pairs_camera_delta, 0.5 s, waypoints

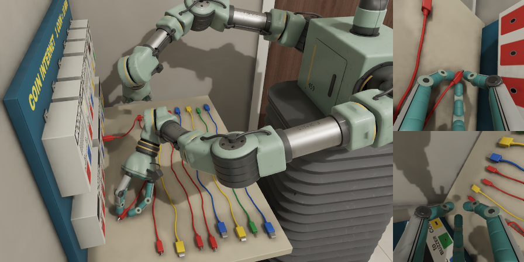R -203 -121 1079, -16 18 97, 16 98 -15, 21, tips 0 -19 147, 16 9 146, -16 9 146. L -184 199 814, -35 93 -8, -36 -21 -91, 20, tips 0 18 146, 16 -9 146, -16 -8 146. Base. Camera 1504, 0 -81 -58

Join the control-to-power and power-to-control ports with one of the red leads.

R: position x=+0 y=+0 z=+0 grip=+1 thumb thumb_x=+0 thumb_y=+0 thumb_z=+0 index index_x=+0 index_y=+0 index_z=+0 middle middle_x=+0 middle_y=+0 middle_z=+0 | L: position x=+0 y=+5 z=+4 grip=-9 thumb thumb_x=+0 thumb_y=-9 thumb_z=+0 index index_x=-3 index_y=+0 index_z=+0 middle middle_x=+3 middle_y=+0 middle_z=+0 | base forward=+0 left=+0 turn_left=+0.0
